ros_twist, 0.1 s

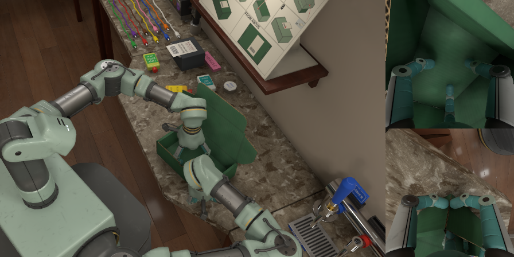R 440 -109 20, 27 6 -96, -27 96 -1, 9, tips 0 -11 127, 9 4 128, -13 10 131. L 518 44 16, 1 0 -100, 54 84 0, 68, tips 0 41 145, 34 -21 144, -38 -22 145. Base. Camera -51 -444 1075, 48 41 -77, 71 -70 7

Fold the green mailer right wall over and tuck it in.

right_twist: {linear: {x: 0.000, y: 0.000, z: 0.000}, angular: {x: 0.00, y: 0.00, z: 0.00}}
right_gripper: {position: 0.000}
right_thumb: {thumb_x: 0.000, thumb_y: 0.000, thumb_z: 0.000}
right_index: {index_x: 0.000, index_y: 0.000, index_z: 0.000}
right_middle: {middle_x: 0.000, middle_y: 0.000, middle_z: 0.000}
left_twist: {linear: {x: 0.000, y: 0.000, z: 0.000}, angular: {x: 0.00, y: 0.00, z: 0.00}}
left_gripper: {position: 0.074}
left_thumb: {thumb_x: 0.000, thumb_y: 0.000, thumb_z: 0.000}
left_index: {index_x: 0.000, index_y: 0.000, index_z: 0.000}
left_middle: {middle_x: 0.000, middle_y: 0.000, middle_z: 0.000}
cmd_vel: {linear: {x: 0.000, y: 0.000}, angular: {z: 0.00}}
